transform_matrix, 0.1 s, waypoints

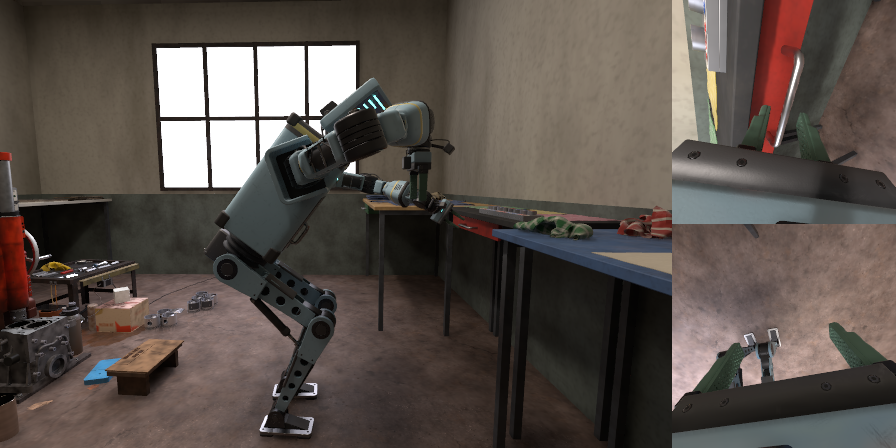R 432 -299 894, 0 0 -100, 0 -100 0, 110. L 762 300 752, 85 0 -53, -53 0 -85, 35. Base. Camera 216 -1282 921, -2 99 -11, 100 2 0
right matrix: 1.000 0.000 0.000 0.432 0.000 -1.000 0.000 -0.299 0.000 0.000 -1.000 0.894; gripper: 0.110
left matrix: -0.001 -0.532 0.847 0.762 -1.000 -0.002 -0.002 0.300 0.003 -0.847 -0.532 0.752; gripper: 0.035
base: 0.000 0.000 0.000

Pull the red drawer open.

left matrix: 0.001 -0.547 0.837 0.777 -1.000 -0.003 -0.001 0.301 0.003 -0.837 -0.547 0.741; gripper: 0.031
